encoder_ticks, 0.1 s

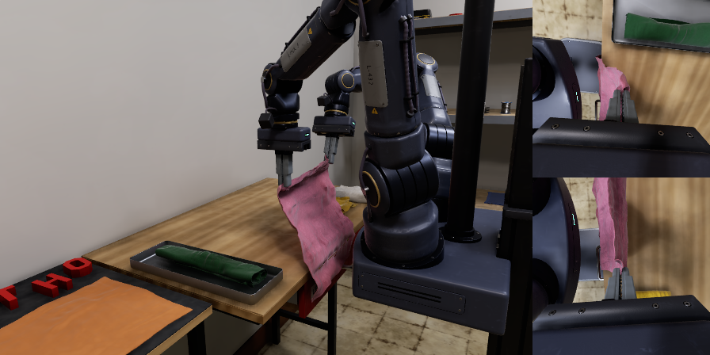R joints 58 37 95 122 -38 66 -36, 326 -105 999, -1 38 -93, 100 3 0, 2. L joints -42 4 -23 121 -19 64 121, 319 164 999, -1 0 -100, 100 2 -1, 2. Torso joints 489. Base. Camera -111 920 1219, 52 -82 -24, -85 -53 -3
2705,2465,3127,3436,1614,2802,1639,2,1567,2091,1792,3429,1827,2774,3426,2,489,0,0,2048

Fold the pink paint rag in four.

2641,2494,3035,3397,1570,2788,1623,3,1602,2164,1776,3394,1844,2722,3379,3,489,0,0,2048
